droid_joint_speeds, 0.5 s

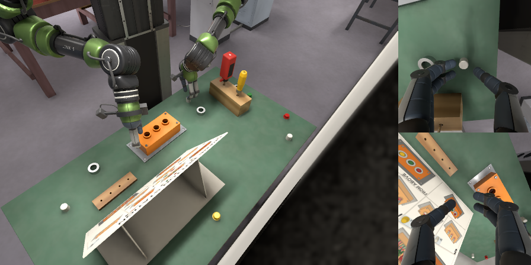R joints -28 -46 139 -33 -70 -121, 234 -202 1027, 0 0 -100, -90 43 0, 32, tips 0 -25 146, 12 24 147, -12 24 146. L joints -64 -39 116 33 -99 56, 62 126 904, 0 0 -100, -99 12 0, 31, tips 0 24 145, 12 -24 147, -12 -24 146. Torso joints 816. Base. Camera 657 -339 1604, -45 41 -79, 62 78 6

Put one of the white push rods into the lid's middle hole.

[0.00, 0.00, 0.00, 0.00, 0.00, 0.00, 0.74, 0.000, 0.000, 0.000, 0.000, 0.000, 0.000, 0.000, 0.000, 0.000, 0.02, 0.05, -0.17, -0.01, 0.09, -0.10, 0.75, 0.000, 0.000, 0.000, 0.000, 0.000, 0.000, 0.000, 0.000, 0.000, 0.000, 0.000, 0.000, 0.000]
